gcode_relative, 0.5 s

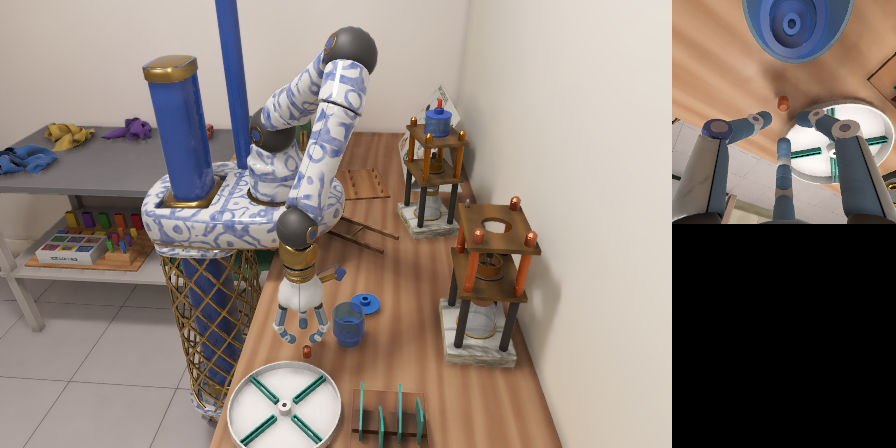R 166 -371 73, -1 -1 -100, 10 -100 1, 32, tips 0 -24 146, 21 12 146, -21 12 147. Base. Camera 287 -1049 762, -6 85 -53, 100 7 -1

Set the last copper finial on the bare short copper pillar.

G91 G1 X-0.7 Y0.4 Z-6.8 A0.2 B0.1 C-0.3 S32.1
